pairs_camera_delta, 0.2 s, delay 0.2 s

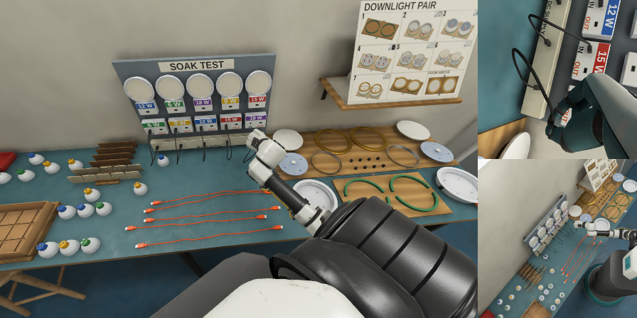R 98 -62 812, 46 -9 88, -83 -40 39, 0, tips 15 37 124, 16 58 127, 7 45 63, -10 43 56, -22 42 51. Base. Head -36 50. Camera 717, 0 -64 -77

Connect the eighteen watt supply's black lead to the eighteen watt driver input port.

position x=-19 y=-25 z=+11 rotation rx=+0.4 ry=-11.9 rz=-12.8 thumb thumb_x=+3 thumb_y=+17 thumb_z=-6 index index_x=+2 index_y=-18 index_z=-7 middle middle_x=+0 middle_y=+0 middle_z=+0 ring ring_x=+0 ring_y=+0 ring_z=+0 little little_x=+0 little_y=+0 little_z=-1 | base forward=+0 left=+0 turn_left=+0.0
